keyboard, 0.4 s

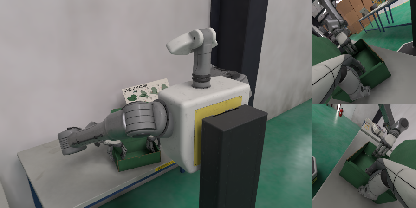R -35 893 1397, 0 100 0, -92 0 -39, 5, tips 17 38 134, 25 59 136, 6 59 135, -11 58 131. L -253 885 1314, 3 100 1, -94 3 -34, 35, tips 15 -28 133, 24 -79 135, 6 -80 135, -11 -79 131. Base. Camera 1726, -1 39 92, 100 3 0

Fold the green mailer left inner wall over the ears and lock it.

R> x5 thumb -1 0 0 L> a5 f4 s2 l2 x8 thumb 0 -2 -1 index 0 1 -1 middle 0 3 0
